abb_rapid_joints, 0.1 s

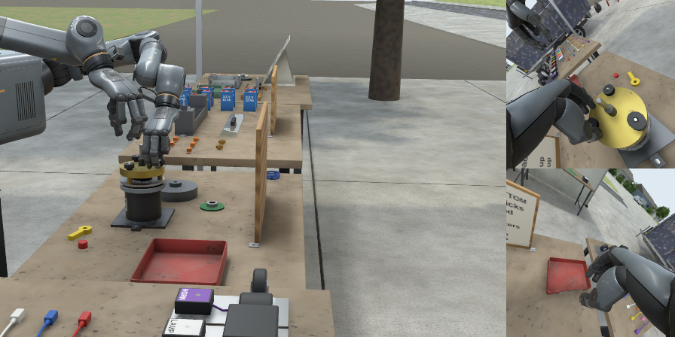R joints 126 68 -119 100 88 -57 71, 672 -224 292, 1 0 -100, 97 -25 0, 33, tips 17 22 123, 26 71 125, 6 72 125, -13 41 67. L joints 94 56 -85 99 113 -46 -17, 592 5 164, 1 -1 -100, -29 96 -1, 38, tips 15 -17 124, 26 -71 125, 6 -71 124, -13 -40 67. Torso joints 542. Base. Camera 1489 -1344 591, -40 87 -27, 91 42 1
T_ROB_R: MoveAbsJ [126.4,68.4,-119.3,100.4,88.4,-57.4,70.5], vmax, fine, tool0;
T_ROB_R: g_MoveTo 32.7;
T_ROB_R: Set_thumb [16.9,22.1,123.5];
T_ROB_R: Set_index [25.7,71.1,124.6];
T_ROB_R: Set_middle [5.6,71.6,124.6];
T_ROB_R: Set_ring [-13.1,40.5,66.6];
T_ROB_L: MoveAbsJ [93.5,55.7,-84.6,99.0,112.7,-45.6,-17.4], vmax, fine, tool0;
T_ROB_L: g_MoveTo 37.6;
T_ROB_L: Set_thumb [15.0,-16.9,124.0];
T_ROB_L: Set_index [25.8,-71.5,124.8];
T_ROB_L: Set_middle [5.6,-70.6,124.4];
T_ROB_L: Set_ring [-13.1,-40.1,66.7];
Set_torso [542.3];
Set_base [0.0,0.0,0.0];

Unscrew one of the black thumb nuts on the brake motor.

T_ROB_R: MoveAbsJ [126.5,68.4,-119.3,100.5,88.4,-57.5,70.7], vmax, fine, tool0;
T_ROB_R: Set_thumb [16.6,22.1,124.0];
T_ROB_R: Set_index [25.3,71.3,124.6];
T_ROB_R: Set_middle [5.6,71.4,124.8];
T_ROB_R: Set_ring [-13.2,40.7,66.4];
T_ROB_L: MoveAbsJ [93.2,60.6,-84.9,105.1,111.6,-44.6,-16.0], vmax, fine, tool0;
T_ROB_L: g_MoveTo 31.3;
T_ROB_L: Set_thumb [17.0,-23.9,123.0];
T_ROB_L: Set_index [26.2,-71.4,125.2];
T_ROB_L: Set_middle [5.6,-70.6,125.1];
T_ROB_L: Set_ring [-13.2,-39.9,65.9];
